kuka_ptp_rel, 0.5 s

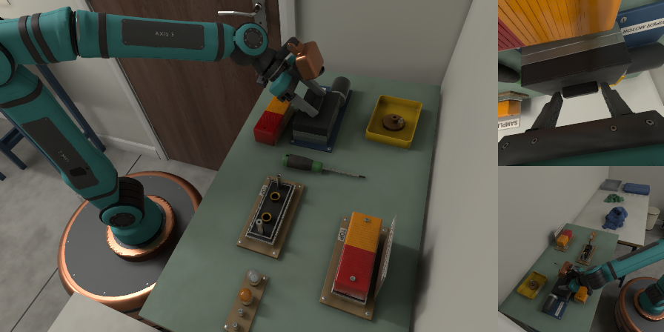R joints -22 -7 117 -49 37 67, 693 147 87, 74 -19 -65, 24 97 -1, 66. Camera 702 -528 693, -20 59 -78, 98 14 -14

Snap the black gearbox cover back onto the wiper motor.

PTP_REL {A1 -0.32, A2 -1.10, A3 -2.58, A4 3.19, A5 2.73, A6 -3.96}
